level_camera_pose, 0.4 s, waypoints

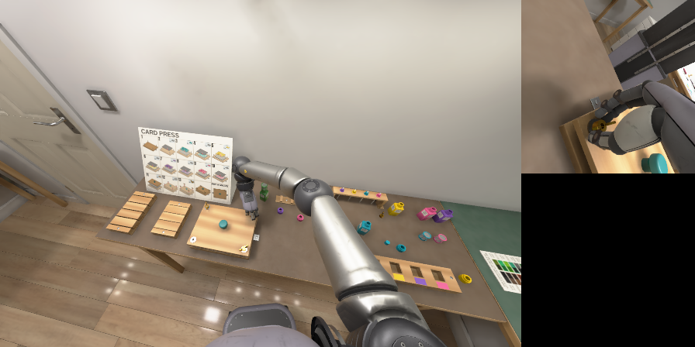R -31 624 338, -1 100 0, 26 0 -96, 16, tips 11 24 105, 20 51 105, 6 54 106, -9 36 47. Base. Head -5 49. Camera 1493, 0 75 66, 100 0 0
R492656334499600500526500404016t500500500i500500500m500500500r500500500 B500500500 E500500

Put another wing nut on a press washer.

R492655334500600500426500433018i500501500m500499498r500499500
